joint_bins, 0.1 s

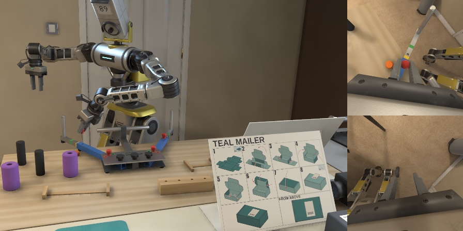R joints 58 74 -48 125 89 -104 33, 341 -310 213, 0 0 -100, 25 -97 0, 43. L joints 62 67 -81 118 90 -50 -32, 388 162 109, 14 -55 -82, -97 -25 1, 20. Torso joints 419. Base. Camera 1321 1546 670, -72 -64 -28, -67 74 4

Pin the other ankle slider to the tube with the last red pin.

128 128 128 128 128 128 128 99 128 128 128 128 128 128 128 0 128 128 128 128
